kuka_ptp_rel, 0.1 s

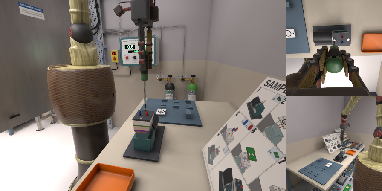R joints 48 11 32 88 0 50 -36, 413 -420 306, -1 1 -100, -21 -98 -1, 30. Torso joints 412. Camera 426 -908 336, -4 96 -28, 100 3 -3

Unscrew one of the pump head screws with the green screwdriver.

PTP_REL {A1 -0.14, A2 -0.43, A3 0.16, A4 0.41, A5 -0.27, A6 -0.63, A7 12.76}
GRIP(0.1)
